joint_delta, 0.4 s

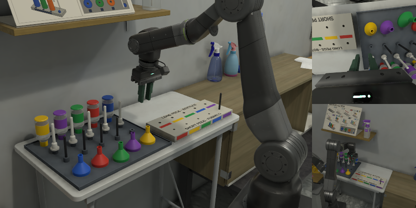R joints 1 30 79 -2 63 11, 586 -78 153, 14 -3 -99, 18 98 0, 26. Torso joints 308. Base. Camera -124 902 641, 51 -76 -39, -82 -57 2

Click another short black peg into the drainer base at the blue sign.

R408551460489490597500 B500500500
